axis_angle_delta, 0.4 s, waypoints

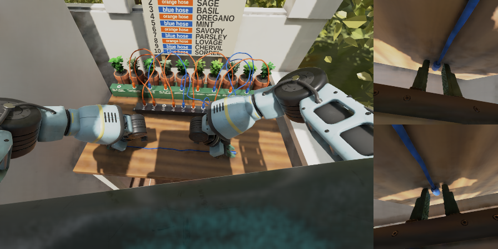R 388 -236 16, -14 -69 -71, 98 -20 0, 24. L 489 275 16, 14 70 -70, -98 20 0, 24. Base. Camera 105 -9 620, 59 -7 -80, -12 -99 0

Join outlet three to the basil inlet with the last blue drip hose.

right position: 0.0 0.0 -0.2; rotation: 0.12 -0.13 0.98 0.6
left position: 0.0 0.0 -0.3; rotation: -0.90 -0.17 -0.40 0.1; gripper: 2.4
base: 0.0 0.0 0.0
